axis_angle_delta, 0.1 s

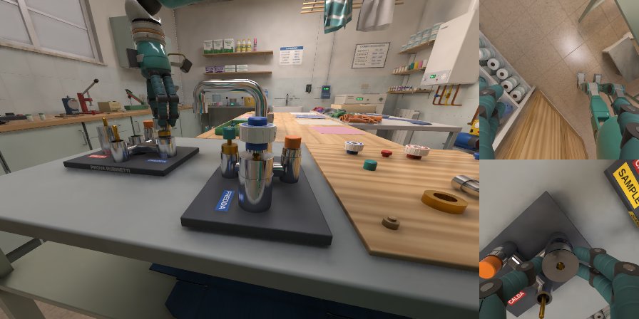R 598 -163 965, -4 0 -100, -100 -6 4, 32, tips 0 -25 145, 12 24 146, -12 25 147. L 301 380 1117, 0 0 -100, 0 -100 0, 126, tips 0 75 145, 12 -74 147, -12 -74 147. Base. Head -38 20. Camera 177 -58 1010, 74 -58 -34, -62 -79 0

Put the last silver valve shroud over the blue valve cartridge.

right position: 0.0 -0.1 -1.3; gripper: 1.8; thumb: 0.0 1.6 -0.5; index: 0.0 -1.1 -0.3; middle: 0.0 -1.3 -0.4
left position: 0.0 0.0 -0.1
head: 0.1 -0.1
